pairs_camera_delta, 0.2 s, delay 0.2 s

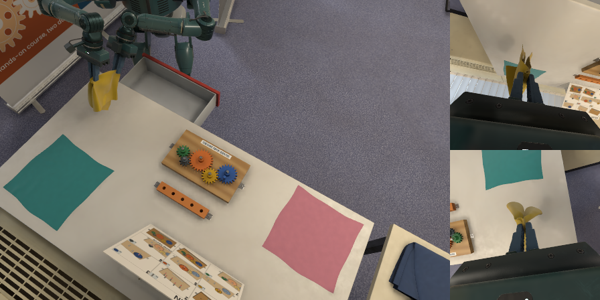R -505 -282 1109, -25 72 65, -86 -47 18, 6. L -449 -333 1191, -38 83 40, 86 48 -16, 10. Base. Camera 1955, 6 -43 -90

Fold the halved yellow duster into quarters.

R: position x=+17 y=-6 z=-24 rotation rx=-9.0 ry=-5.0 rz=+1.9 grip=-1 | L: position x=+10 y=+16 z=-10 rotation rx=-10.5 ry=-5.7 rz=+2.0 grip=-5 | base forward=+0 left=+0 turn_left=+0.0
